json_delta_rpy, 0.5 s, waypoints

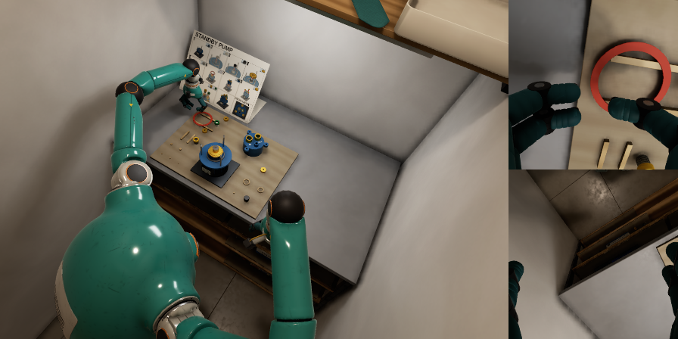R 325 -180 358, 0 0 -100, 0 100 0, 126, tips 0 -75 146, 12 74 147, -12 74 147. L 456 647 64, 1 -1 -100, 59 -80 1, 22, tips 0 21 129, 12 -18 131, -12 -17 130. Base. Camera 72 -377 1145, 36 45 -82, 87 -49 11

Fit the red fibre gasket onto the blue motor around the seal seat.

{"left": {"position": {"x": 1.1, "y": -0.1, "z": -47.5}, "rotation": {"roll": 0.0, "pitch": 0.0, "yaw": -0.1}, "thumb": {"thumb_x": 0.0, "thumb_y": -1.1, "thumb_z": -0.2}, "index": {"index_x": 0.0, "index_y": 0.5, "index_z": -0.7}, "middle": {"middle_x": 0.0, "middle_y": -0.2, "middle_z": -0.1}}, "base": {"forward": -0.1, "left": 0.0, "turn_left": 0.0}}
